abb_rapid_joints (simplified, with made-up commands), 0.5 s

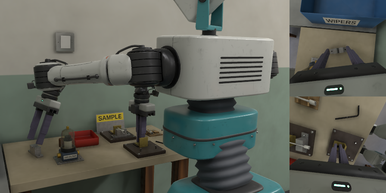R joints 76 10 -89 87 -104 88 -18, 433 16 837, 0 0 -100, -99 -10 0, 9. L joints 80 39 -87 61 -113 96 124, 562 423 865, -8 36 -93, 98 21 0, 72. Torso joints 360. Base. Camera -609 636 1249, 84 -51 -18, -52 -86 2
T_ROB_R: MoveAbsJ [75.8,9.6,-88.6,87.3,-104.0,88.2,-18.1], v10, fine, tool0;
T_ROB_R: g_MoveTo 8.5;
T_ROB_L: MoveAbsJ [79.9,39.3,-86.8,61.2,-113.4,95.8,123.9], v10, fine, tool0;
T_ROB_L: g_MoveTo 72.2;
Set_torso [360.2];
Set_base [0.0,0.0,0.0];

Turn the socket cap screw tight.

T_ROB_R: MoveAbsJ [71.1,9.4,-82.9,87.3,-108.8,92.6,42.0], v50, fine, tool0;
T_ROB_R: g_MoveTo 0.0;
T_ROB_L: MoveAbsJ [79.9,39.3,-86.8,61.1,-113.4,95.8,123.9], v10, fine, tool0;
Set_base [0.1,-0.1,0.0];
